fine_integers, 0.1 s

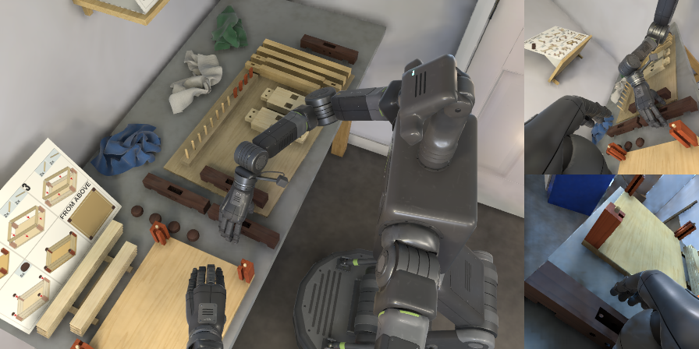R 428 36 27, 0 0 -100, 21 98 0, 89, tips 15 -5 125, 21 99 126, 4 99 126, -13 99 122, -27 97 106. L 390 334 263, 24 -37 -90, -18 89 -41, 96, tips 15 12 123, 21 -106 124, 4 -106 125, -13 -107 122, -28 -104 102. Base. Camera 183 617 1223, 16 -53 -83, -97 -25 -3
42837,3567,2735,-3381,-31201,26,8914,1477,-537,12451,2084,9885,12578,391,9871,12555,-1276,9935,12185,-2735,9709,10605,39046,33393,26257,-3372,28631,-5976,9600,1506,1203,12307,2108,-10568,12423,401,-10621,12529,-1251,-10689,12155,-2811,-10438,10221,0,0,0

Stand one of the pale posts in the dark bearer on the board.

42806,3538,2996,-3381,-31200,24,8955,1490,-596,12430,2077,9879,12581,398,9913,12549,-1269,9922,12178,-2759,9859,10528,39055,33378,26260,-3373,28633,-5983,9600,1506,1203,12307,2108,-10567,12423,401,-10620,12530,-1251,-10690,12154,-2811,-10437,10222,8,-25,1
